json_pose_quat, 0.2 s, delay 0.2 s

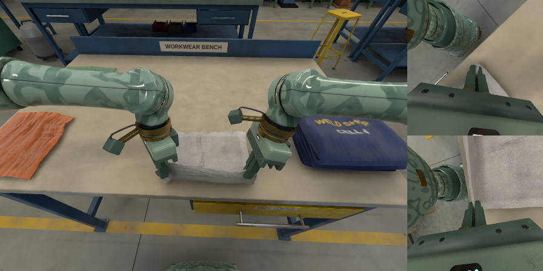R 368 -112 887, -27 25 -93, 96 3 -27, 3. L 374 103 878, -28 1 -96, 82 52 -23, 3. Base. Head 0 52. Camera 187 0 1263, 62 0 -78, 0 -100 0
{"right": {"position": [0.368, -0.112, 0.887], "rotation": [0.189, -0.697, -0.692, 0.007], "gripper": 0.003}, "left": {"position": [0.374, 0.103, 0.878], "rotation": [0.124, -0.485, -0.863, 0.062], "gripper": 0.003}, "base": [0.000, 0.000, 0.000], "head": [-0.001, 0.899]}

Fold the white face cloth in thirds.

{"right": {"position": [0.400, -0.112, 0.879], "rotation": [0.252, -0.685, -0.680, 0.073], "gripper": 0.000}, "left": {"position": [0.398, 0.104, 0.871], "rotation": [0.206, -0.474, -0.850, 0.103], "gripper": 0.001}}
